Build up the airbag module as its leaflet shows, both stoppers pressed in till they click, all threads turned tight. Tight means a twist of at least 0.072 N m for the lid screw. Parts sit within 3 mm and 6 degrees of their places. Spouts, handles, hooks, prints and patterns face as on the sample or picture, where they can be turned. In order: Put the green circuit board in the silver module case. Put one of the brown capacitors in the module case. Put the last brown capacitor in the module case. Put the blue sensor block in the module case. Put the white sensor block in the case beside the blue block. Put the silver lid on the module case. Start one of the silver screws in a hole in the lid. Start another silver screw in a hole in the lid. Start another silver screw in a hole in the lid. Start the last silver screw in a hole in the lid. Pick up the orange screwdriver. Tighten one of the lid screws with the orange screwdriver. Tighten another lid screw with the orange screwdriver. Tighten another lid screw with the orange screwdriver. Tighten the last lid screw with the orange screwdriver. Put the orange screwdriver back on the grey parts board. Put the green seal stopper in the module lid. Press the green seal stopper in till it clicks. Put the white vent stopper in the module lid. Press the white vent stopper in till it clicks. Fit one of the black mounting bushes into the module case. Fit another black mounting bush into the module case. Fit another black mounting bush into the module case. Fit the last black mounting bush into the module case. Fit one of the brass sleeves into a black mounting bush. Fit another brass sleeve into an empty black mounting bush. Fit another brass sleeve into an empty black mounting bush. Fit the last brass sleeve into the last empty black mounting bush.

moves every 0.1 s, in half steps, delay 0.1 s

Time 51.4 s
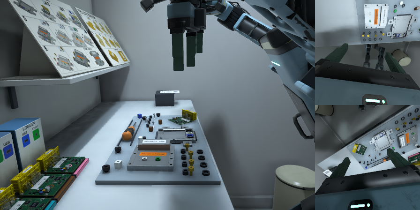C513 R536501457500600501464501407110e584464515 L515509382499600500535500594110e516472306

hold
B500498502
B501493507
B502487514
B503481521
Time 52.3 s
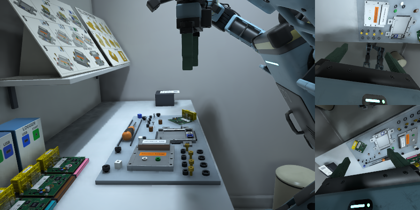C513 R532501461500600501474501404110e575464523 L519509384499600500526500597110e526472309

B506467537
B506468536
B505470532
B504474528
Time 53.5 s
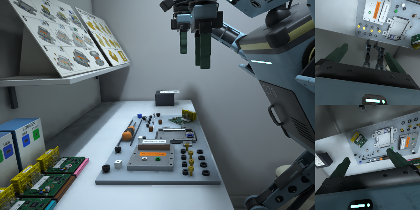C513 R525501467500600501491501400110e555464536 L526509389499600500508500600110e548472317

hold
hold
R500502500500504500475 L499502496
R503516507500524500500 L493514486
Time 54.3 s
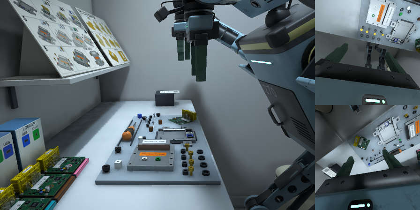C513 R526508471500600501455500411085e557465540 L521516382499600500508500600110e549477313

R510548522500572500500 L462564439
R510546522500572500500e505526526 L462564439
R510548522500572500500e504530526 L463562441
R508548521500570500500e511518524 L467558446
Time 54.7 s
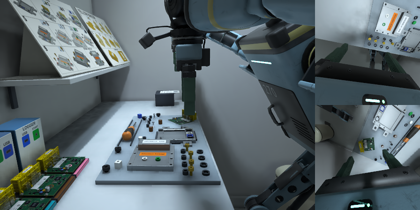C513 R528519476500600501415500448085e558470546 L513531368499600500508500600110e554488304

R510548522500570500500e515512522 L472550453
R511550524500572500500e517510522 L481534467
R511554524500572500500 L487518482
R512556526500572500500 L495510491
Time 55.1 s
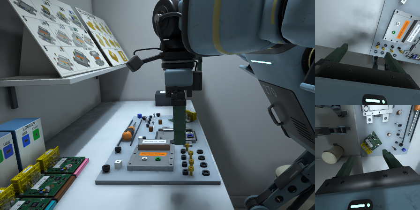C513 R530530481500600501400500500085e561474551 L508540359499600500508500600110e558494300

R512554526500570500500
R511552524500570500500e513514517
R510552520500570500500e512510515
R508550516500568500500e507514512
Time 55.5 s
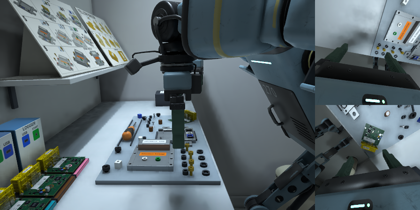C513 R533542486500600500414500551085e564478555 L507541359499600500508500600110e558494300

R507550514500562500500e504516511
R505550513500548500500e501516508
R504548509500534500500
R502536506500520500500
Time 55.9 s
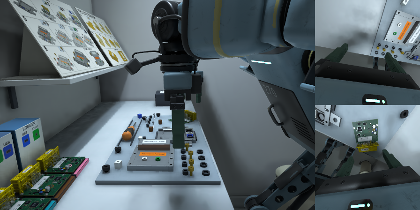C513 R534553489500600500443500582085e565481558 L507541359499600500508500600110e558494300

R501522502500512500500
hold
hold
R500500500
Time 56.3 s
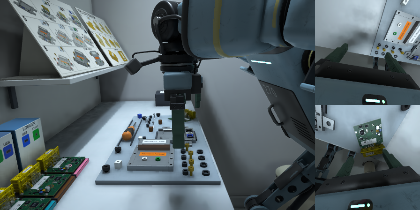C513 R534558490500600500449500586085e564483558 L507541359499600500508500600110e558494300

hold
hold
R501504515500498500500
R500510528
R499520526500498500500
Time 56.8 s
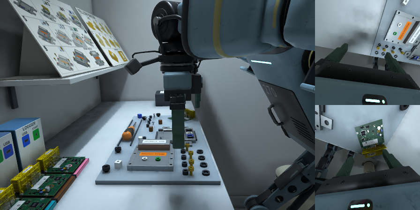C513 R534558491500600500449500586085e565484559 L507541359499600500508500600110e558494300

R499528515
R500534506
R501534502e493510498
R502532499e492506496
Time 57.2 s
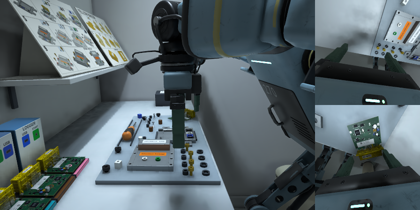C513 R534563495500600500448499586085e566488561 L507541359499600500508500600110e558494300

R502534499497498497460 L496502501
R501534497495498493460
R504532494493498492460
R505532492490498491460
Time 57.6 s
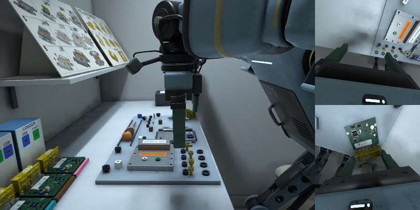C513 R533564496496600505449494586074e566486561 L507541359499600500508500600110e558495300

R505532492489496489460
R505532492489496489460
hold
hold
hold
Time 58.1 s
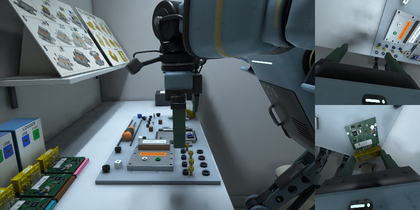C513 R533564496495600505449493586073e565486560 L508541359499600500508500600110e558495300

hold
hold
hold
hold
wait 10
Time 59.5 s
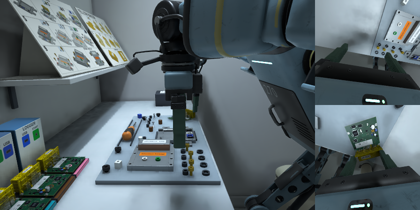C513 R533564495495600504449494586070e566486560 L508541359499600500508500600110e558495300

hold
hold
hold
hold
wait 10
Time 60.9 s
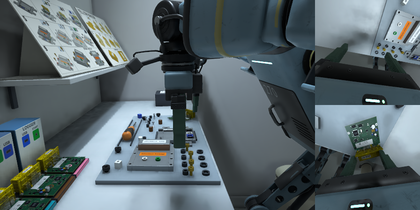C513 R533564495495600504449494586068e566486560 L508541359499600500508500600110e558495300

hold
hold
hold
hold
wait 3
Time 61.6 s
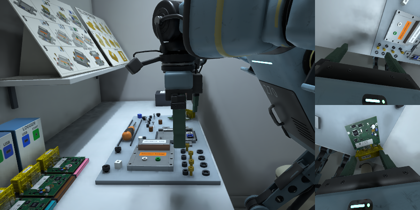C513 R534564495495600504449494586067e566486560 L508541359499600500508500600110e558495300

hold
hold
hold
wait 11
R504510499
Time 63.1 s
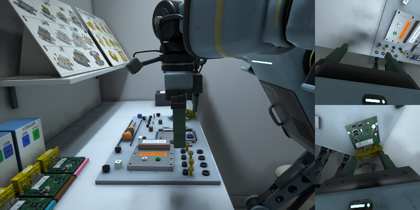C513 R534564495495600504448494585066e566486560 L508541359499600500508500600110e558495300

R501486497
R491458488495500493460
R487436477497494499464
R484448468497466499500e483472477
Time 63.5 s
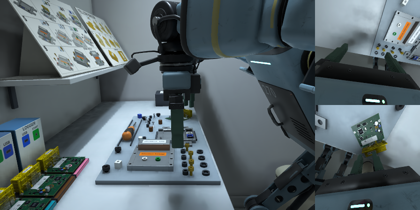C513 R533559494500600501448499585029e566485561 L507541359499600500508500600110e558495300

R476468464499438498500e469480469
R468482454500426500500e457488460
R467492446500424500500e451496454
R466494442500422500500e449500451
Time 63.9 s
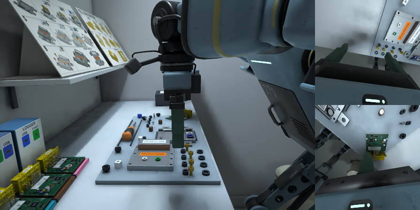C513 R527551484500600500415500553000e560481554 L507541359499600500508500600110e558494300

R463494441500422500500e451502450
R463498441500422500500e453506449
R463500441500424500500e457506448
R463500441500422500500e459510447
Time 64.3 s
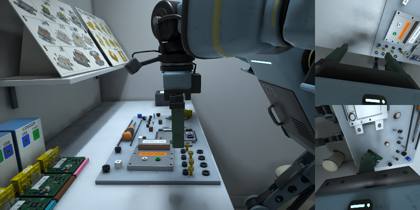C513 R520550471500600501400500496000e550481543 L507541359499600500508500600110e558494300

R463502441498424501500e463510448
R463504441498424501500e464512445
R464504443500422500500
R464506443501422502500
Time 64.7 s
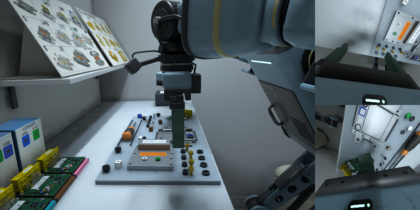C513 R512550458500600500419500442000e541483530 L507541359499600500508500600110e558494300

R464508443500424500500
R467508446500424500500
R469508452498424501500
R478508465498438501500
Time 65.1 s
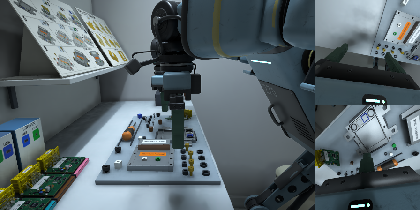C513 R505551447500600501458501409000e535488517 L507541359499600500508500600110e558494300

R485510476500456500500
R487522482501476502500
R489532481
R493530488
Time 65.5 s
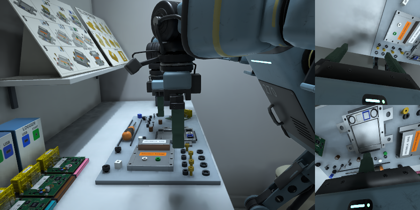C513 R501555440500600501492501400000e532492510 L507541359499600500508500600110e558494300

R498520494
R500510500
hold
hold
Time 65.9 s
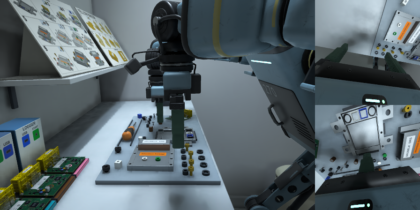C513 R500559439500600501492501400000e531495508 L507541359499600500508500600110e558494300

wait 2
R503488507e503486507
R508476516500504500540
R514478527500524500540
R520486535499544498540
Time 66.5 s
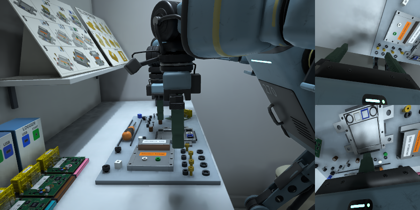C513 R501556441499600501491500400000e532492510 L507541359499600500508500600110e558494300

R522490547500560500540
R527494554500568500540e522478554
R531494561500572500540
R532494563500572500529
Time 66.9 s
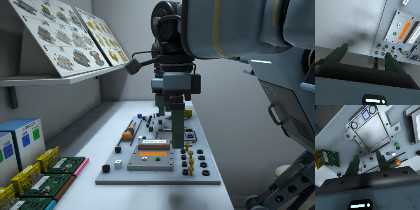C513 R505554450499600500451500413056e536489521 L507541359499600500508500600110e558494300

R532494563500570500500
R533496565499570498500
R533498565499572498500e538486556
R533500565500572500500e542484555
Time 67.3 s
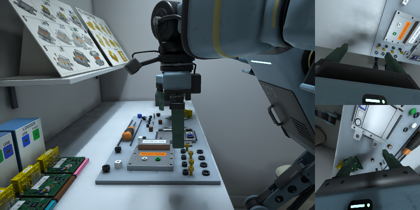C513 R513553465499600500413500451085e543486535 L507541359499600500508500600110e558494300

R532500563500572500500e544490556
R532502563499572498500e546496555
R533504565501572497500
R532506563502570499500
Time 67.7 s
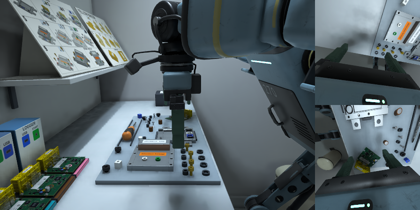C513 R519553479500600500400500504085e552484547 L507541359499600500508500600110e558494300

R531506561502570499500
R528506558500570500500
R522508547500564500500e542504533
R518508536500554500500e535500525
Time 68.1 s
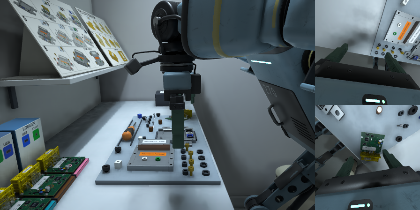C513 R526554492500600500416500555085e563486559 L507541359499600500508500600110e558494300

R515508529500534500500
R513512523502516499500
R508512516
R503512507
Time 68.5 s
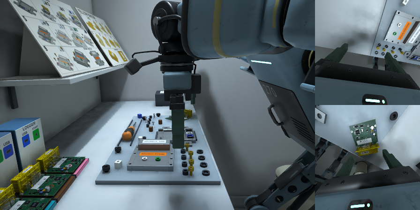C513 R529556499500600500435499576085e570487563 L507541359499600500508500600110e558494300

hold
R500502500
hold
hold
hold
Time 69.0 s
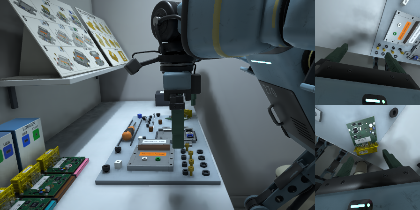C513 R530558500500600501435499576085e570488564 L507541359499600500508500600110e558494300

R501516497
R501532497
R501538497
R501536497
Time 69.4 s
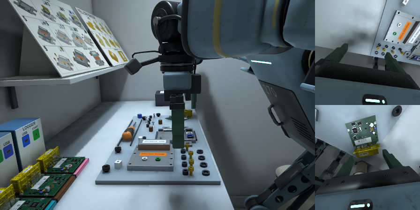C513 R530561500500600501435499576085e569489564 L507541359499600500508500600110e558494300

R502528499
R500518500
hold
R500502500
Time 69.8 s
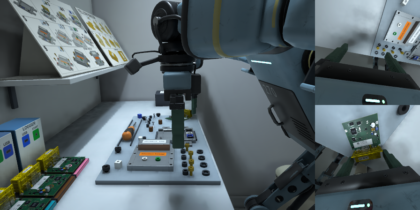C513 R530568500500600501435499576085e568492563 L507541359499600500508500600110e558494300

R500500500500500500460
R500500500500500500460
R500500500500500500460
R500500500500500500490
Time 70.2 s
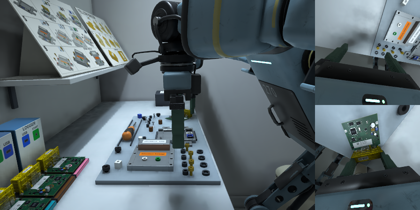C513 R530568500500600501435499576068e568492563 L507541359499600500508500600110e558494300

R500500500500500500490
R500500500500500500490
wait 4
R499478498
R496456495500498500500e506474498
R489448481498486501500
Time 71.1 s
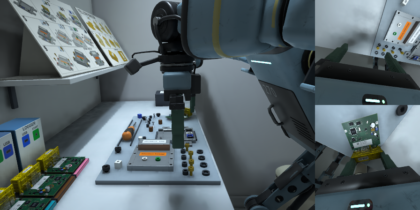C513 R530564499500600501435499576068e568491563 L507541359499600500508500600110e558494300

R483452466500470500500
R477464455500450500500
R471478447500432500500
R467488440500424500500e444490448
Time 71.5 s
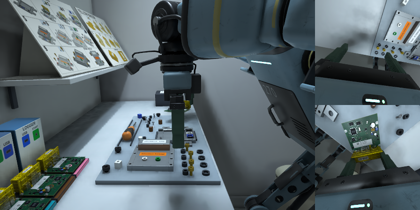C513 R526555492500600500416500554068e564486559 L507541359499600500508500600110e558494300

R464492432500422500500e443492445
R465494430500422500500e447494443
R465498430500422500500e448502442
R464498432498424501500e453508443
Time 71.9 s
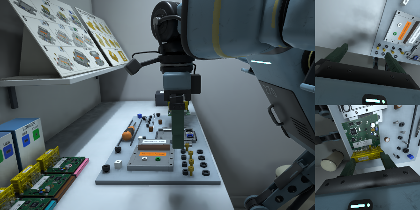C513 R519554477500600501400500497068e552484547 L507541359499600500508500600110e558494300

R464500432498424501500e456508440
R466502432500422500500e460508440
R465502430500422500500
R463504430500422500500
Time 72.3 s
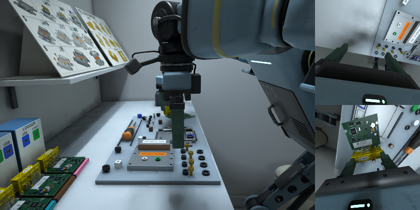C513 R512554463500600501414500448068e542486533 L507541359499600500508500600110e558494300

R464504432498422501500
R468508437498424501500
R470508443500426500500
R478508457500438500500e484510452
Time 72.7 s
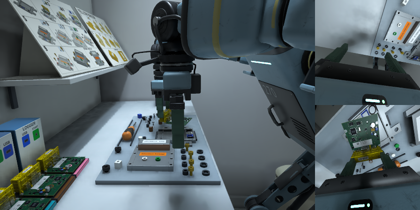C513 R504555448500600500458500409068e534490518 L507541359499600500508500600110e558495300

R485510471499454503500
R488520479499476503500
R490534478500492500500
R493528486
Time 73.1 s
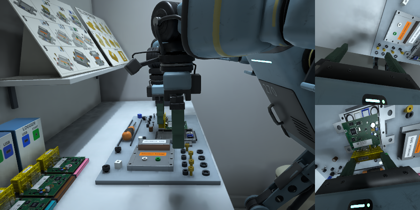C513 R501558440500600500492500400068e532493510 L507541359499600500508500600110e558494300

R499520496
hold
hold
hold
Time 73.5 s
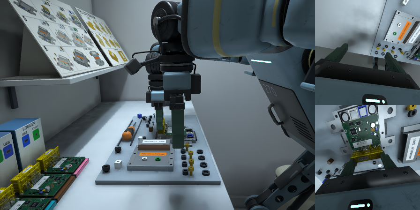C513 R500562439500600500493500400068e531496508 L507541359499600500508500600110e558494300

R499500498
hold
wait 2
R500502500
R496504500498500501500
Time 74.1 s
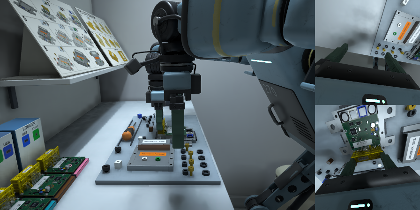C513 R500562439500600500492500400068e531496508 L507541359499600500508500600110e558494300

R496508500
R496510500497498499500
R498510501
R500510500500500500500
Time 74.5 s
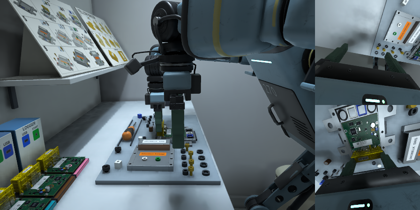C513 R499564438500600499493499400068e531497508 L507541359499600500508500600110e558494300

R500510500
R502508499
hold
hold
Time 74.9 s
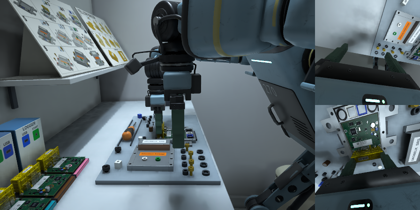C513 R499566439500600499493499400068e531499508 L507541359499600500508500600110e558494300

hold
hold
hold
R502500499
R502502499
R502504499
R502506499
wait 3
R500504500
hold
R500502500
hold
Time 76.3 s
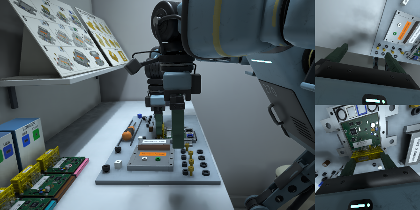C513 R499566438500600499493499400068e531499508 L507541359499600500508500600110e558494300

hold
R500502500498500501510
R500502500500500500509
R500502500500500500500
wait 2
